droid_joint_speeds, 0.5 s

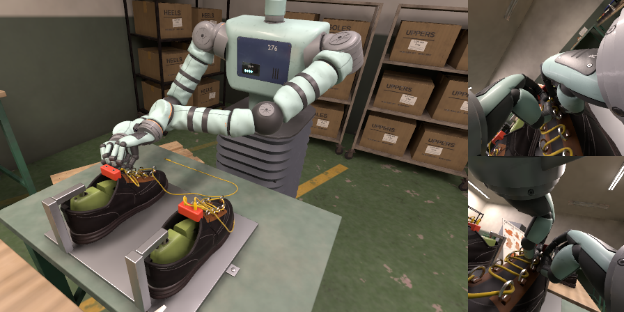R joints 22 24 -13 87 -68 19 111, 598 -146 115, 57 68 -47, 62 1 78, 0, tips 15 34 89, 17 45 91, 6 37 54. L joints 69 -7 -62 57 8 -97 117, 593 -131 118, 57 10 -81, -80 -12 -58, 0, tips 14 -31 89, 16 -46 91, 5 -37 57. Torso joints 242. Base. Camera 927 361 491, -76 -41 -50, -50 86 6

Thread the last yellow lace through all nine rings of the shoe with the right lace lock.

[0.01, 0.04, 0.03, -0.03, 0.00, 0.10, -0.06, 1.00, -0.001, 0.000, 0.001, -0.003, 0.002, 0.002, 0.000, 0.002, -0.002, 0.04, 0.10, -0.08, 0.19, 0.16, -0.07, 0.07, 0.91, 0.001, 0.010, 0.003, -0.001, -0.006, 0.002, 0.000, -0.001, 0.003, -0.001, 0.000, 0.000, 0.000]
